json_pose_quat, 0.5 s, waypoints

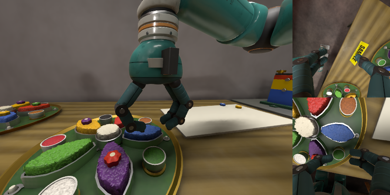R 345 -85 68, 1 1 -100, 10 -100 0, 36, tips 0 -27 130, 12 26 131, -12 25 131. L 304 442 153, 0 1 -100, 99 17 0, 70, tips 0 44 145, 12 -43 146, -12 -43 147. Base. Camera 187 -25 169, 94 -26 -23, -26 -96 0
{"right": {"position": [0.345, -0.085, 0.068], "rotation": [0.003, -0.999, -0.049, -0.006], "gripper": 0.036, "thumb": [0.000, -0.027, 0.130], "index": [0.012, 0.026, 0.131], "middle": [-0.012, 0.025, 0.131]}, "left": {"position": [0.304, 0.442, 0.153], "rotation": [0.002, -0.644, -0.765, -0.002], "gripper": 0.070, "thumb": [0.000, 0.044, 0.145], "index": [0.012, -0.043, 0.146], "middle": [-0.012, -0.043, 0.147]}, "base": [0.000, 0.000, 0.000]}

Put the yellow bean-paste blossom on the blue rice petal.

{"right": {"position": [0.403, -0.270, 0.068], "rotation": [-0.002, -0.999, -0.043, -0.004], "middle": [-0.012, 0.026, 0.131]}, "left": {"rotation": [0.003, -0.644, -0.765, -0.002], "middle": [-0.012, -0.044, 0.147]}}
